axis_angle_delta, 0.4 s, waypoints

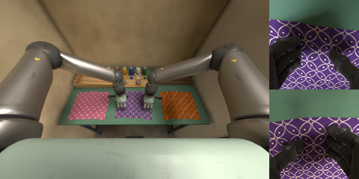R 437 -101 818, -1 1 -100, -100 5 2, 41, tips 0 -29 145, 23 29 147, 0 30 147, -23 31 147. L 443 96 818, -2 -1 -100, 100 -4 -2, 49, tips 0 36 145, 23 -31 147, 0 -31 147, -23 -31 147. Base. Head 0 56. Camera 123 0 1498, 56 0 -83, 0 -100 0

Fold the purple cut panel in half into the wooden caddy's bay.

right position: 0.0 0.0 -0.2; rotation: 0.42 0.79 -0.44 0.2; gripper: 4.1; thumb: 0.0 -0.2 0.1; index: 0.0 0.0 0.0; middle: 0.0 -0.3 0.0; ring: 0.0 -0.3 0.0
left position: 0.0 0.0 -0.2; rotation: 0.07 1.00 -0.04 0.1; gripper: 4.4; thumb: 0.0 -0.5 -0.1; index: 0.0 0.0 -0.1; middle: 0.0 0.0 0.0; ring: 0.0 0.0 0.0
base: 0.0 0.0 0.0
